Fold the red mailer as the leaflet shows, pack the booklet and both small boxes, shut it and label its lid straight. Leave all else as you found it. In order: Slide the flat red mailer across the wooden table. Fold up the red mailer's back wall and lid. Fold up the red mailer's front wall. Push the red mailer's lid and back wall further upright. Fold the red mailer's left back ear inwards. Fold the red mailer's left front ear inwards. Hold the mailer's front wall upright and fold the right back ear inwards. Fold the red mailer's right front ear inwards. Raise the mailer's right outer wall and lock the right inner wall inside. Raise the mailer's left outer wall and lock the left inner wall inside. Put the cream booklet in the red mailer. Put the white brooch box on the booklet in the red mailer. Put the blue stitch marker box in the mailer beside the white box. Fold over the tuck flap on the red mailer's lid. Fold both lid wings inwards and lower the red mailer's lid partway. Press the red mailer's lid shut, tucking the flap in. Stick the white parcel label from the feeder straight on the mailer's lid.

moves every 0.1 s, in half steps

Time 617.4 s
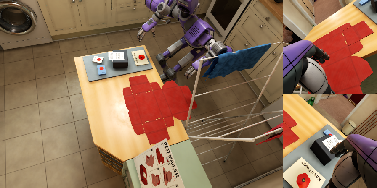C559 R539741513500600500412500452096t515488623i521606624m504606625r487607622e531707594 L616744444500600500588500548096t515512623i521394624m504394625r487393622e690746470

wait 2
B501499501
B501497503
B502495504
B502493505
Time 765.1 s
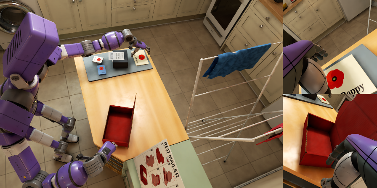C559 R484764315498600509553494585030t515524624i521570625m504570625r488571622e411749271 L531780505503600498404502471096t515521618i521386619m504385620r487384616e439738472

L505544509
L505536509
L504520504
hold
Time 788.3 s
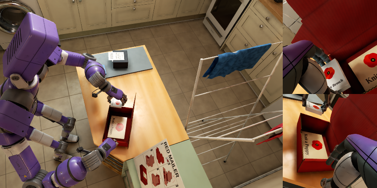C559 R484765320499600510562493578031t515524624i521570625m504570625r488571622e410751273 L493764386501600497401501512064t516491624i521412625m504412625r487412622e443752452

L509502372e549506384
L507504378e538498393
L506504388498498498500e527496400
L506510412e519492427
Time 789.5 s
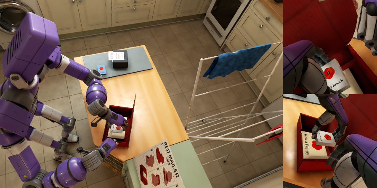C559 R484765320499600510562493578031t515524624i521570625m504570625r488571622e410751273 L496770350502600496401502511064t516491624i521412625m504412625r487412622e453751423

L500558502
L500564502
L500556502
L500542500t498482498m501506499
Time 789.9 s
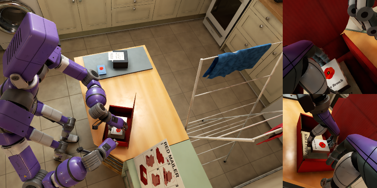C559 R484765320499600510562493578031t515524624i521570625m504570625r488571622e410751273 L496782351502600496401502511064t516491624i521412625m504412625r487412622e449755425

L500530500
L500518500
L500512500e502500504
hold
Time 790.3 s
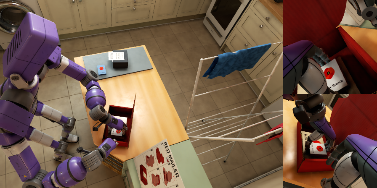C559 R484765320499600510562493578031t515524624i521570625m504570625r488571622e410751273 L496787351502600496401502511064t515491624i521412625m505412625r487412622e448756426

L500502502
hold
L500500500t500481498r500504500
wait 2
L500498500t500491500i500504500m500503500r500502500
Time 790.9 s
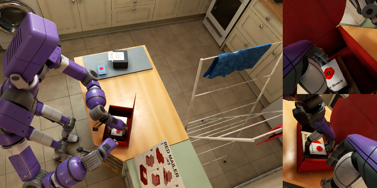C559 R484765320499600510562493578031t515524624i521570625m504570625r488571622e410751273 L496787351502600496401502511064t515491624i521412625m505412625r487412622e448756426

Lt499500500i500501500m500501500r501500500
L500496500t500501500i500499500m500499500r500499500
L500488500t500501500i500498500m500498500r500498500
L500452500t500501500i500497500m500497500r500497500
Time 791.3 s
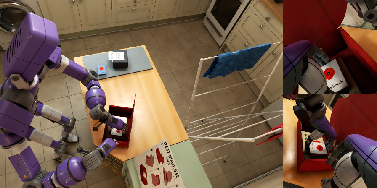C559 R484765320499600510562493578031t515524624i521570625m504570625r488571622e410751273 L496785351502600496401502511069t515494624i521410625m505410625r487410622e448756426

L500414502t500502500i500497500m500497500r500497500
L499392516502506502500t500510500i500492500m500492500r500492500e534462501
L497394536502514502500t500514500i500487499m500487500r500487500e534458525
L493432574500524500500t500515499i500490499m500486500r500486500e511474575
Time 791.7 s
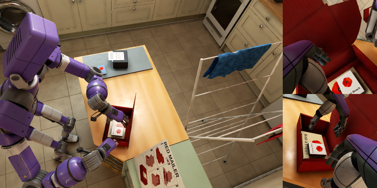C559 R484765319499600510562493578031t515524624i521570625m504570625r488571622e410751273 L495763356502600496402502518091t514506625i521399625m505400625r487400622e454749427

L492472610500530500500m500492500
L490494632500532502500i500497500
L488500633500532502500
L487504627502532500500
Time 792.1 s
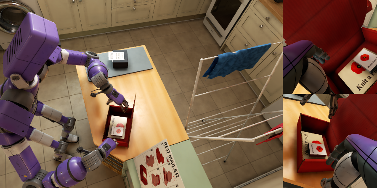C559 R484765320499600510562493578031t515524624i521570625m504570625r488571622e410751273 L493761384501600496409502541096t514512623i521395624m504394625r487393622e446746456

L483504625502532500500
L471502624500532502500
L461500625500532502500e398404625
L455500616500530502500e395376613
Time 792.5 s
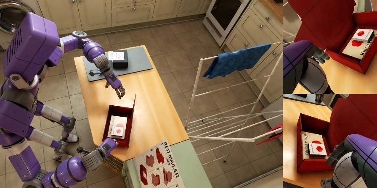C559 R484765320499599510562493578031t515524624i521570625m504570625r488571622e410751273 L486762410500600497421502562096t514512623i521395624m504394625r487393622e427732484

L454500608500530502500
L453500602500530502500
L455498598500528502500e435304526
L459498603500526502500e441348505
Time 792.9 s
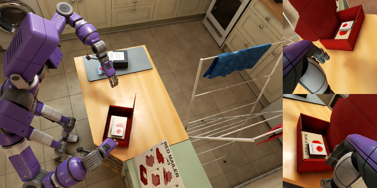C559 R484765320499599510562493578031t515524624i521570625m504570625r488571622e410751273 L475761432498600497437501578096t514512623i521395624m504394625r487393622e409694497

L460498609500524500500e436418498
L456498614500528500500e436456498
L450502614500530502500e442480499
L450508612500532502500e454492500
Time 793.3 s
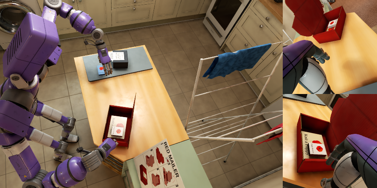C559 R484765320499600510562493578031t515524624i521570625m504570625r488571622e410751273 L466761456499600497454502589096t514512623i521395624m504394625r487393622e396681497

L453532600500532502500
L463558581500530504500
L480572544500522504500
L493572515502514502500
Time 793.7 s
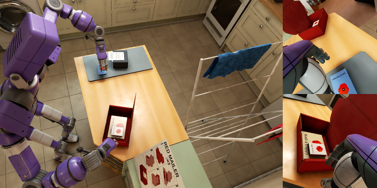C559 R484765320499600510562493578031t515524624i521570625m504570625r488571622e410751273 L459773470498600497472503596096t514512623i521395624m505394625r487393622e395685497

L498554502
L498532498
L498514500
hold
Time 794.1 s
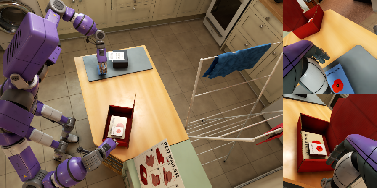C559 R484765320499600510562493578031t515524624i521570625m504570625r488571622e410751273 L459779470497600498473501596096t514512623i521395624m504394625r487393622e398689498

hold
L502522496500502500500
L507542495
L506544497
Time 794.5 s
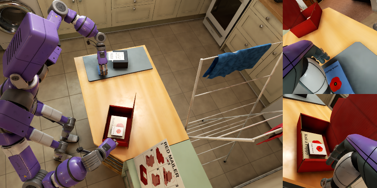C559 R484765320499600510562493578031t515524624i521570625m504570625r488571622e410751273 L460784470497600498474502597096t514512623i521395624m504394625r487393622e400692498

L504536498
L502520498
hold
L500502500m499500500
hold
Lt501498500i500501500m499503500r500503500
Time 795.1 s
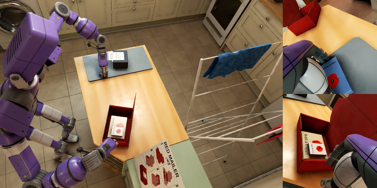C559 R484765320499600510562493578031t515524624i521570625m504570625r488571622e410751273 L460788469497600497474502597096t515512623i521395624m504394625r487393622e402694498

Lt500493501i500506501m500509500r500508500
Lt500490501i500509501m500513500r500511500
Lt500487501i500511501m500513501r500511500
Lt500493500i500511500m500512500r500510500
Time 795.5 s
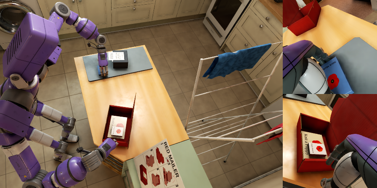C559 R484765320499600510562493578031t515524624i521570625m504570625r488571622e410751273 L461788469498600497474502597087t515504624i521402625m504402625r488403622e402694498

Lt500497500i500505500m500506500r500504500
Lt500500501i500499500m500505500r500498500
Lt499492501i500502501m500500501r500499500
Lt500484501i500506501m500502501r500501500
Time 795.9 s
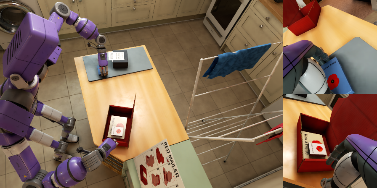C559 R484765320499600510562493578031t515524624i521570625m504570625r488571622e410751273 L461788469498600497474502597083t515503624i521405625m504405625r487405622e402694498

Lt500477500i499512501m500504500r500502500
L500498500m500506500
L500468498r500503500
L503432494500498500500i500512501
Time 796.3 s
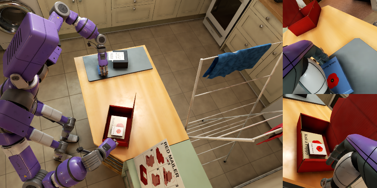C559 R484765320499600510562493578031t515524624i521570625m504570625r488571622e410751273 L461785469497600498474502597079t515500624i521406625m504405625r487405622e401693498

L513414469500490500500m500506500
L525418440500480500500
L538448413500470502500
L548474392500462502500
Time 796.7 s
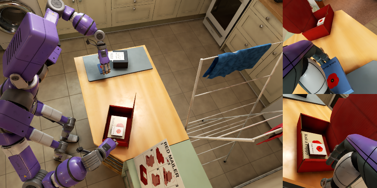C559 R484765320499600510562493578031t515524624i521570625m504570625r488571622e410751273 L466769457497600498460501592079t515500624i521406625m504405625r487405622e398687498

L548490392498462500500
L543490397498464498500
L541490399498464498500
L541492399498466500500
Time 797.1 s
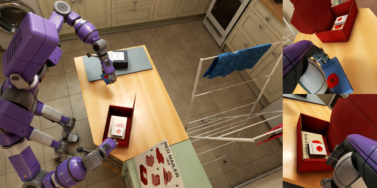C559 R484765320499600510562493578031t515524624i521570625m504570625r488571622e410751273 L475767435498600498437501578079t515500624i521406625m504405625r487405622e407694498

L546492396498464500500
L550492394500460498500
L552490386500458498500
L551490380500458498500
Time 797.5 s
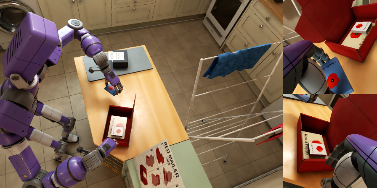C559 R484765320499600510562493578031t515524624i521570625m504570625r488571622e410751273 L486765412499600496418501557079t515500624i521406625m504405625r487405622e424720490

L547492376500456498500
L537496377500458498500
L527500378500460500500
L519504383502462500500
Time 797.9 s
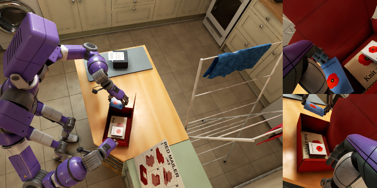C559 R484765320499600510562493578031t515524624i521570625m504570625r488571622e410751273 L494764386501600495404502529079t515500624i521406625m504405625r487405622e446740463

L516510393502466500500e558528371
L511518419502478500500
L509522447502490500500
L504522474
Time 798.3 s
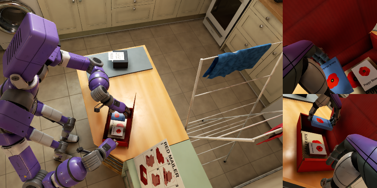C559 R484765319499600510562493578031t515524624i521570625m504570625r488571622e410751273 L497767368501600497401501511079t515500624i521406625m504405625r487405622e454745441

L503520490t499481500r501504500
hold
hold
hold
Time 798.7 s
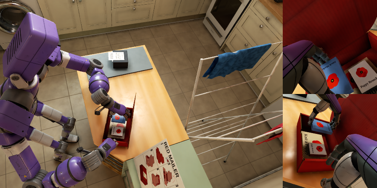C559 R484765320499600510562493578031t515524624i521570625m504570625r488571622e410751273 L498769367501600497401501511079t515500624i521406626m504405625r488406621e454746440

L498532500
L498564502
L498568502
L500556500
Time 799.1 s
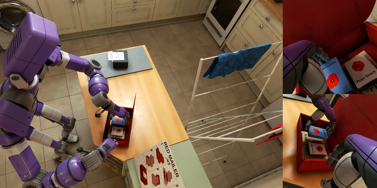C559 R484765320499600510562493578031t515524624i521570625m504570625r488571622e410751273 L497780367501600497401501511079t515500624i521406626m504406625r488406621e450750442

L500542500e489510507
L500530500
L500518502
L500510500
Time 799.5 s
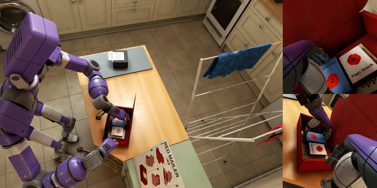C559 R484765320499600510562493578031t515524624i521570625m504570625r488571622e410751273 L498787367501600497401501511079t515500624i521406626m504406625r488406621e448752442

L500504500
hold
hold
Lt500490501i500506501m500503500r500502500
L500498500t499500500i500501500m500501500r500500501
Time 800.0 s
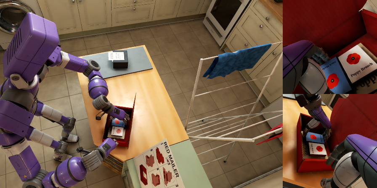C559 R484765320499600510562493578031t515524624i521570625m504570625r488571622e410751273 L498787367501600497401501511080t515501624i521406626m504405625r487406621e448752442

Lt500501500i500499500m500499500r500499500
L500492500t500501500i500498500m500498500r500498500
L500468500t500501500i500497500m500497500r500497500
L500442500t500502500i500497500m500497500r500497500
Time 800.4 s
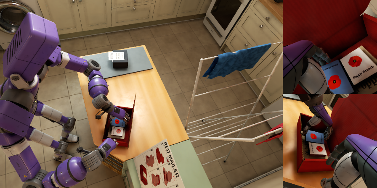C559 R484765320499600510562493578031t515524624i521570625m504570625r488571622e410751273 L498782367501600497401502511085t514503624i521403626m504403625r487403622e449751442

L500424500t500507500i500494500m500493500r500493500
L500424500500498500500i500496500m500495500e527472492
L500448500t501504500i500497500
L500484500500500500500m500499500
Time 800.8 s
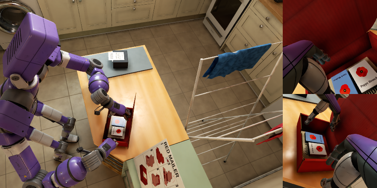C559 R484765320499600510562493578031t515524624i521570625m504570625r488571622e410751273 L497770367501600497401502510096t515510624i521399626m504398625r487397622e454746441

hold
hold
R512450495500504498500 L492480521498524500500t500496501i500501500m500503500r500503500
R525398492502512498500 L486464545498550500500t500494501i500503500m500505500r500505500
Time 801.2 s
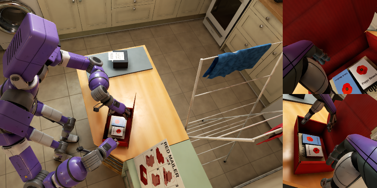C559 R486757319500599510564492576031t515524624i521570625m504570625r488571622e412749272 L496767370501600496403502523094t515508624i521399626m504399625r487398622e453745444

R528378501502524496500 L480472566496562500500i500504500r500505500
R529378511505534492500 L475490580496568500500t500499500i500502500m500501500r500504500
R528380527507540491500 L472500586496570500500t500496501i500503501m500501500r500502500
R530382541507542491500e572460529 L474502586494570499500t500500499i500502500m500502500
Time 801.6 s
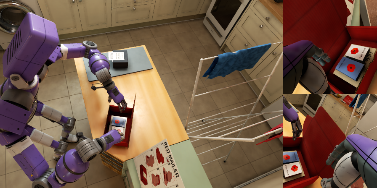C559 R493731323508599513581486557031t515524624i521570625m504570625r488571622e424740273 L491765386499600493425504567086t515503625i521402626m504402625r487403622e443737469

R533392553507540491500 L477506578494564499500t500497500m500502500
R536398564507542489500 L482514569496558500500t500491501i500505500m500503500
R545430580507542491500 L490526543496540500500t499501500i500499500m500501500
R554466597507540491500 L496538518498522500500
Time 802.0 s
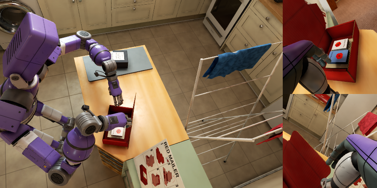C559 R502713338519597514593478529031t515524624i521570625m504570625r488571622e441730284 L488769398497600491454507589079t515499626i521405626m504404625r487403622e434729481

R561492608507540491500 L499542506m500499500
R560504612507540489500 L500538502t500502499
R553512601505534490500e537484578 L500522502
R545520582505526492500e526472547
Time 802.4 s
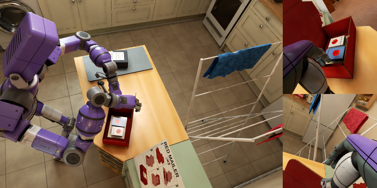C559 R514713361529595511596471502031t515524624i521570625m504570625r488571622e452726302 L488773398499599490456509590084t515503624i521403626m504403624r487403622e432731481

R528544547503516494500e507486509 L500514502502500504500
R511562515e491516487
R502558500 Lm499500502
R500540498
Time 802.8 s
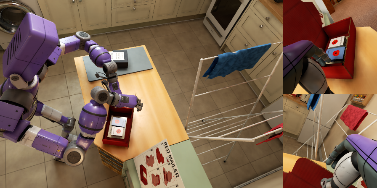C559 R517724364531594510595469497031t515524624i521570625m504570625r488571622e452727303 L488773398498599489457509590084t515503624i521403626m504404624r487403622e432731482

R500520500
Lm499499502
hold
R502502498
Lm499498502
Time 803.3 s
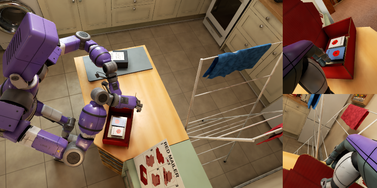C559 R516725364531594510595469497031t515524624i521570625m504570625r488571622e451728302 L488773398499599489457510590084t515503624i521403626m504404625r487403622e432731482

hold
R504502500
hold
R504502500 Lm498498502
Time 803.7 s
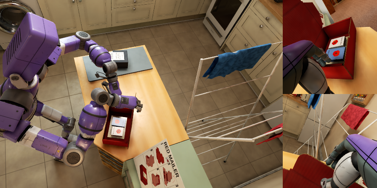C559 R517725364531594510595469497031t515524624i521570625m504570625r488571622e451728302 L488773398499599489457510590084t515503624i521403626m504404625r487403622e432731482

hold
Lm498497502
hold
R502502500500500496500t500504500i500495500m500495500r500495500
R502502500499500490500
R500504500497500484500i500495500m500495500r500495500 Lm499496501
